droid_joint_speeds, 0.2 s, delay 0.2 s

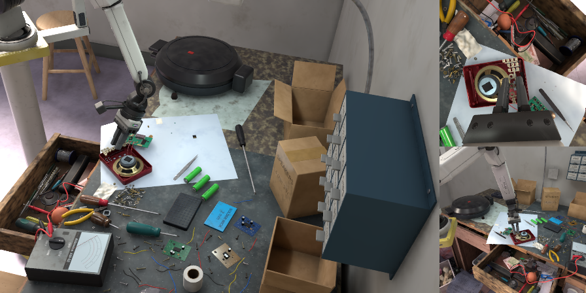R joints -35 57 101 -40 45 -26, 477 150 57, 6 -52 -85, -100 -10 0, 12. Camera 1425 -192 926, -60 45 -66, 54 84 8

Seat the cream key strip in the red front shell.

[-0.01, 0.13, -0.08, -0.03, -0.04, 0.05, 0.88]
